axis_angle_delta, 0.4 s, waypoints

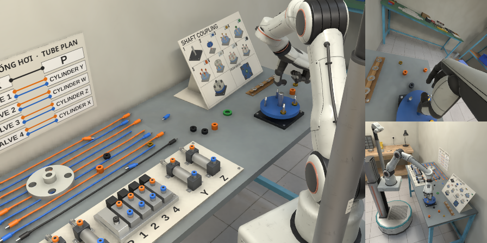R 613 -382 117, 13 -2 -99, -24 -97 -1, 18, tips 24 39 154, 24 94 157, 9 62 105, -14 56 93, -30 55 84. Base. Camera -376 626 880, 73 -39 -56, -50 -87 -4

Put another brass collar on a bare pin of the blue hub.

position: 8.7 -11.6 -3.7; rotation: -0.27 -0.96 0.01 10.9; gripper: 1.7; thumb: 0.0 0.0 0.0; index: 0.0 0.0 0.0; middle: 0.0 0.0 0.0; ring: 0.0 0.0 0.0; little: 0.0 0.0 0.0
base: 0.0 0.0 0.0
